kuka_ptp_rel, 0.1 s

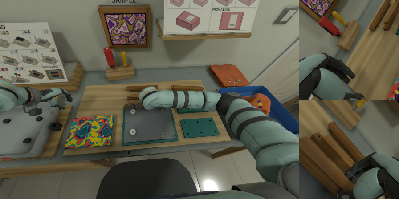R joints 62 30 -69 106 59 -107 118, 471 -23 63, 0 -2 -100, 100 -1 0, 17, tips 13 24 104, 18 53 105, 4 54 105. L joints 73 104 -86 127 79 -36 43, 424 340 167, 1 0 -100, -94 35 -1, 31, tips 13 -18 105, 18 -61 106, 4 -61 105. Torso joints 263. Base. Camera 124 -5 580, 58 -6 -81, -8 -100 1

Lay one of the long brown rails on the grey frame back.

R: PTP_REL {A1 -0.19, A2 0.07, A3 -0.11, A4 0.01, A5 -0.30, A6 0.22, A7 -0.06}
R: GRIP(2.4)
R: SET_thumb({thumb_x 1.1, thumb_y 0.8, thumb_z -0.2})
L: GRIP(31.3)
